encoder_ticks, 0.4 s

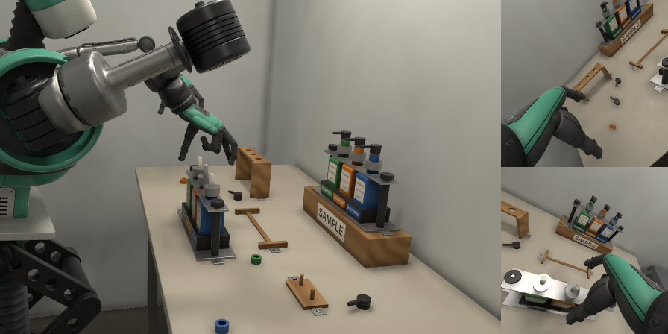R joints 128 25 -109 123 75 -85 126, 431 -13 995, 6 11 -99, 90 -43 0, 96, tips 16 -11 123, 24 104 125, 7 105 125, -10 41 66, -21 39 60. L joints 123 83 -104 101 100 -64 -7, 515 378 1035, 0 0 -100, -91 42 0, 96, tips 15 12 123, 23 -103 125, 6 -106 125, -10 -40 66, -21 -39 60. Torso joints 230. Base. Camera -45 -1045 1293, 48 83 -27, 87 -49 6
3509,2332,811,3451,2900,1079,3480,96,16,-11,123,24,104,125,7,105,125,-10,41,66,-21,39,60,3450,2992,867,3196,3182,1322,1965,96,15,12,123,23,-103,125,6,-106,125,-10,-40,66,-21,-39,60,230,0,0,2048

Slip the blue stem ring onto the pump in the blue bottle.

3517,2396,803,3480,2879,1109,3403,76,15,3,124,23,92,125,7,91,125,-10,41,66,-21,39,60,3451,2992,867,3197,3182,1321,1966,96,15,12,123,24,-106,124,6,-106,125,-10,-40,65,-21,-39,59,230,0,0,2048
